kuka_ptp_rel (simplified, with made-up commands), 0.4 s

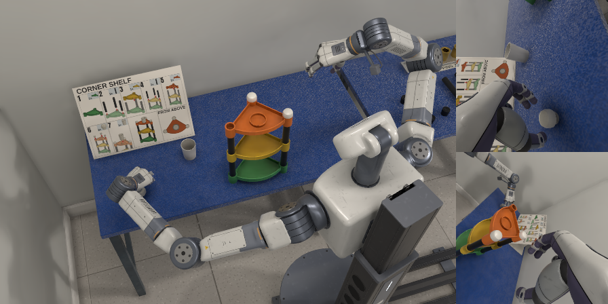R joints 113 45 -53 112 106 -88 3, 409 -112 477, 36 0 -93, 34 93 13, 60, tips 15 9 124, 24 84 125, 7 84 125, -10 40 66, -21 39 59. L joints 42 60 -26 61 99 -74 -100, 603 523 59, 41 11 -90, -26 97 0, 50, tips 15 -14 124, 24 -79 126, 6 -79 126, -10 -40 66, -21 -39 60. Torso joints 553. Base. Camera -434 703 1632, 51 -28 -81, -52 -86 -3

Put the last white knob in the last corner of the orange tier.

R: PTP_REL {A1 0.01, A2 0.06, A3 0.05, A4 0.06, A5 0.05, A6 -0.01, A7 0.02}
R: GRIP(60.1)
L: PTP_REL {A1 -1.47, A2 -1.77, A3 0.11, A4 -2.43, A5 -0.29, A6 1.61, A7 -2.76}
L: GRIP(37.8)
L: SET_thumb({thumb_x 0.0, thumb_y -5.9, thumb_z 0.0})
L: SET_index({index_x -0.3, index_y 7.9, index_z 0.0})
L: SET_middle({middle_x 0.0, middle_y 6.7, middle_z -0.2})
